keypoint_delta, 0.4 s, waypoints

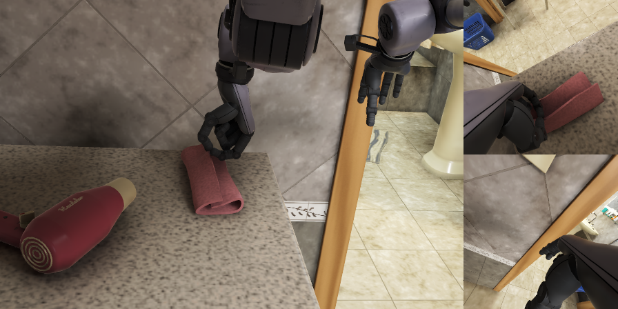R 300 400 1050, 0 100 0, 14 0 99, 96, tips 15 -12 123, 26 105 124, 5 106 125, -16 106 122, -40 102 103. L -7 455 919, -63 76 -19, -73 -65 -21, 0, tips 16 -42 108, 21 -53 109, 5 -45 63, -12 -43 56, -28 -40 51. Camera 506, 4 44 90, 100 -8 0

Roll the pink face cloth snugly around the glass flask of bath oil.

R500500500500500500500500500 L506505501493492499499499500t501494497i500505497m500500501r500500500l500500500
